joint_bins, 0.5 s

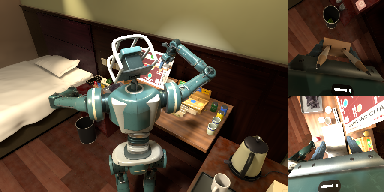R joints 107 63 -75 103 -77 93 6, 468 -269 623, 33 25 -91, 62 -79 0, 68. L joints 65 58 -86 66 -101 45 12, 583 455 246, 42 0 -91, 0 -100 0, 72. Torso joints 408. Base. Camera -791 70 1239, 81 -12 -57, -15 -99 0

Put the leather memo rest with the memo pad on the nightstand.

128 128 128 128 128 128 128 141 128 128 128 128 128 128 128 144 128 139 170 116
